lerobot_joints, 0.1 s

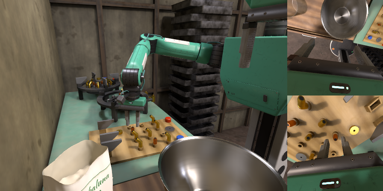R joints 103 34 -116 96 -81 71 4, 613 -174 69, 0 0 -100, 81 -59 0, 33. L joints 137 51 -112 105 122 -98 50, 507 278 377, 0 0 -100, 0 -100 0, 110. Torso joints 571. Base. Camera 828 445 420, -38 -87 -32, -92 40 0
{"right_j1.pos": 103.0, "right_j2.pos": 34.0, "right_j3.pos": -116.0, "right_j4.pos": 95.8, "right_j5.pos": -81.1, "right_j6.pos": 70.6, "right_j7.pos": 4.2, "right_grip.pos": 30, "left_j1.pos": 137.4, "left_j2.pos": 50.7, "left_j3.pos": -112.2, "left_j4.pos": 104.6, "left_j5.pos": 121.7, "left_j6.pos": -98.3, "left_j7.pos": 50.4, "left_grip.pos": 100, "t1.pos": 571.0, "forward.pos": 0.0, "left.pos": 0.0, "turn_left.pos": 0.0}

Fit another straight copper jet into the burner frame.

{"right_j1.pos": 101.6, "right_j2.pos": 33.8, "right_j3.pos": -116.5, "right_j4.pos": 95.3, "right_j5.pos": -82.1, "right_j6.pos": 69.5, "right_j7.pos": 4.2, "right_grip.pos": 30, "left_j1.pos": 137.4, "left_j2.pos": 50.7, "left_j3.pos": -112.2, "left_j4.pos": 104.6, "left_j5.pos": 121.7, "left_j6.pos": -98.3, "left_j7.pos": 50.4, "left_grip.pos": 100, "t1.pos": 571.0, "forward.pos": 0.0, "left.pos": 0.0, "turn_left.pos": 0.0}
